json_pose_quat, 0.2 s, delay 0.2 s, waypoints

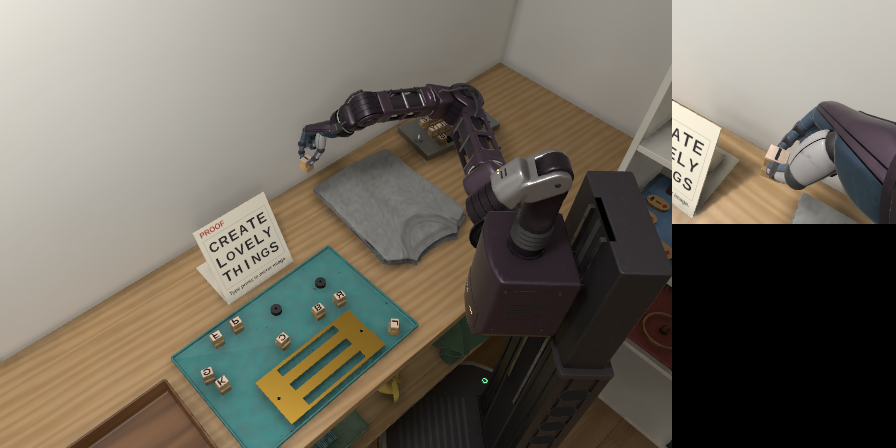R 478 -363 237, 31 35 -88, 75 -66 1, 7, tips 13 25 104, 13 51 105, 6 37 55, -9 35 48, -18 35 44. Base. Camera 384 696 1246, 1 -65 -76, -100 -3 1
{"arm": {"position": [0.478, -0.363, 0.237], "rotation": [0.098, -0.883, -0.402, -0.223], "gripper": 0.007, "thumb": [0.013, 0.025, 0.104], "index": [0.013, 0.051, 0.105], "middle": [0.006, 0.037, 0.055], "ring": [-0.009, 0.035, 0.048], "little": [-0.018, 0.035, 0.044]}, "base": [0.000, 0.000, 0.000]}

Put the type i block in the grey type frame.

{"arm": {"position": [0.395, -0.457, 0.220], "rotation": [0.098, -0.889, -0.390, -0.221], "gripper": 0.000, "thumb": [0.013, 0.031, 0.103], "index": [0.014, 0.044, 0.103], "ring": [-0.009, 0.036, 0.048], "little": [-0.018, 0.034, 0.044]}}
